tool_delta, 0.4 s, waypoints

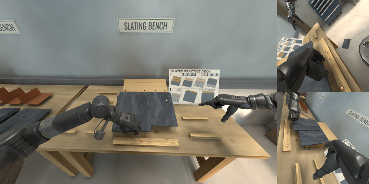R 370 350 331, -23 95 21, -70 -31 64, 72, tips 15 -12 123, 15 106 124, 6 44 75, -10 40 66, -22 38 60. L -43 445 280, 1 99 14, -100 1 1, 33, tips 15 -22 124, 21 -72 126, 4 -70 125, -13 -71 122, -28 -72 109. Base. Head 3 28. Camera 1330, 0 56 83, 100 1 0

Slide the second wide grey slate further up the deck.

R501500499500500500499t500500500i500500500m500500499r500500500l500500500 L500500500500500500536t500535499i495466498m501526454r503531447l508535456 B500501500
